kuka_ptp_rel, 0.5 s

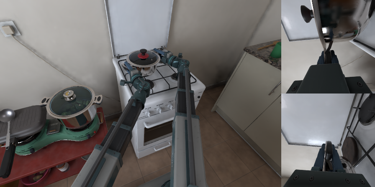R joints 33 127 127 -90 52 0, 829 -445 154, 94 33 0, 0 0 -100, 18. L joints -41 79 115 -90 -46 0, 735 -208 154, 100 7 0, 0 0 -100, 18. Torso joints 510. Camera 40 -32 620, 66 -26 -70, -36 -93 0

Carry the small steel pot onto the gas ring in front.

R: PTP_REL {A1 3.85, A2 -30.5, A3 -30.4, A4 -0.07, A5 3.85, A6 0.07}
R: GRIP(0.4)
L: PTP_REL {A1 -5.24, A2 -26.0, A3 -26.8, A4 0.07, A5 -5.29, A6 0.10}
L: GRIP(0.0)
